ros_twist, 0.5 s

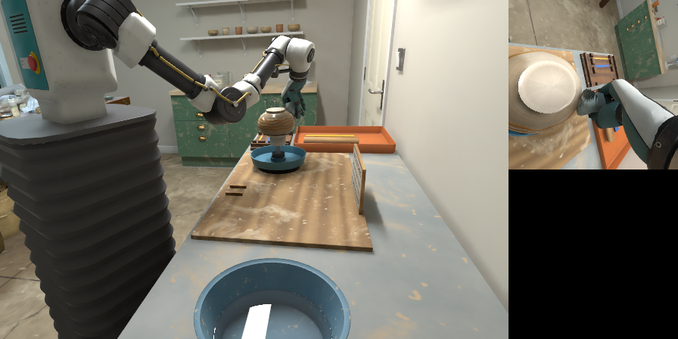R 570 -326 175, 13 -28 -95, 41 89 -20, 0, tips 16 46 121, 22 59 125, 4 56 125, -13 51 122, -28 54 109. Base. Camera -405 -890 412, 73 58 -36, 60 -80 -5

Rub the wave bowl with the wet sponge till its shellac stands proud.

twist: {linear: {x: 0.002, y: 0.003, z: 0.000}, angular: {x: 0.00, y: 0.00, z: 0.00}}
gripper: {position: 0.000}
thumb: {thumb_x: 0.000, thumb_y: 0.000, thumb_z: 0.000}
index: {index_x: 0.000, index_y: 0.000, index_z: 0.000}
middle: {middle_x: 0.000, middle_y: 0.000, middle_z: 0.000}
ring: {ring_x: 0.000, ring_y: 0.000, ring_z: 0.000}
little: {little_x: 0.000, little_y: 0.000, little_z: 0.000}
cmd_vel: {linear: {x: 0.000, y: 0.000}, angular: {z: 0.000}}
